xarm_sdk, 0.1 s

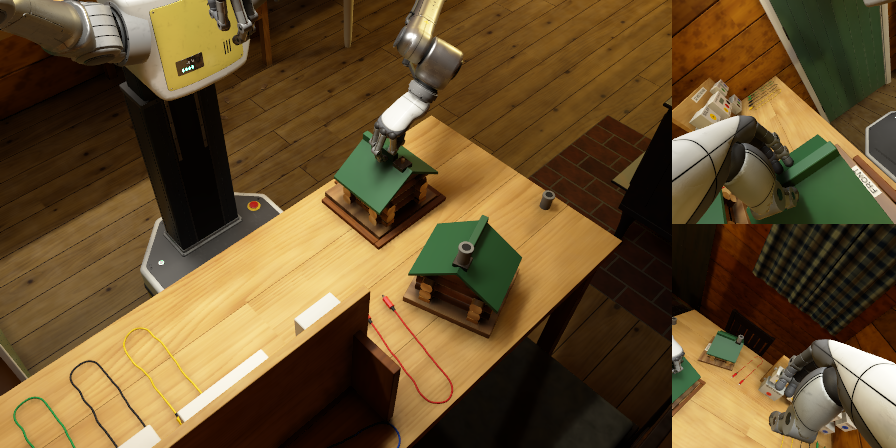R 467 -118 582, 0 0 -100, 100 1 0, 27, tips 15 29 134, 25 72 135, 7 72 135, -11 44 71. L 556 191 175, -4 -3 -100, 1 100 -3, 26, tips 15 -29 134, 26 -71 136, 6 -71 135, -11 -44 67. Base. Camera 1281 -606 1194, -48 42 -77, 66 75 0
right.set_servo_cartesian([466.9, -117.6, 581.6, 179.7, 0.2, 90.6])
right.set_gripper_position(223)
right.move_thumb(15.0, 28.9, 133.8)
right.move_index(25.4, 72.3, 135.0)
right.move_middle(6.9, 72.4, 135.3)
right.move_ring(-10.8, 43.9, 71.0)
left.set_servo_cartesian([555.8, 190.9, 175.5, -178.1, -2.0, 179.6])
left.set_gripper_position(213)
left.move_thumb(15.1, -29.2, 133.8)
left.move_index(25.8, -71.4, 135.6)
left.move_middle(6.2, -71.4, 135.0)
left.move_ring(-10.8, -43.5, 66.6)
base.move(0.0, 0.0, 0.0)

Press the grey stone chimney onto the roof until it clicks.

right.set_servo_cartesian([466.9, -117.4, 581.6, 179.7, 0.1, 90.6])
right.set_gripper_position(224)
right.move_thumb(14.7, 29.0, 133.8)
right.move_index(25.3, 72.6, 135.0)
right.move_ring(-10.8, 44.2, 70.3)
left.set_servo_cartesian([555.7, 191.0, 175.6, -178.1, -2.0, 179.6])
left.set_gripper_position(208)
left.move_thumb(14.7, -29.9, 133.8)
left.move_index(25.6, -71.0, 135.6)
left.move_middle(5.8, -71.8, 135.0)
left.move_ring(-10.8, -43.1, 70.3)
base.move(0.1, 0.0, 0.0)
